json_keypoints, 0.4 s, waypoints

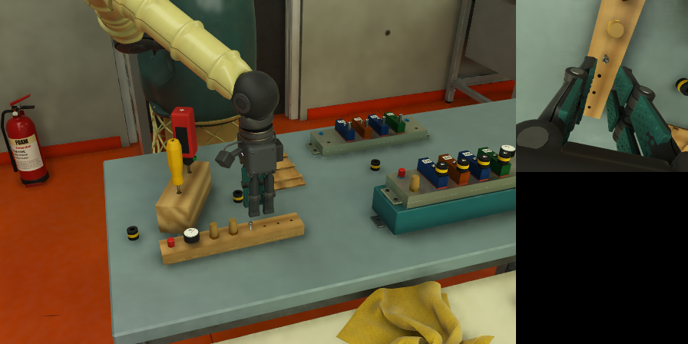R 870 -76 89, 0 1 -100, -100 0 0, 24. Base. Camera 1681 -320 677, -82 25 -52, 30 95 -2
{"arm": {"points": [869.7, -76.7, 209.3, 891.7, -75.9, 89.3, 847.7, -76.0, 89.3]}, "base": [0.0, 0.0, 0.000]}

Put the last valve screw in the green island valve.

{"arm": {"points": [869.9, -77.1, 175.0, 891.9, -76.4, 55.0, 847.9, -76.5, 55.0]}}
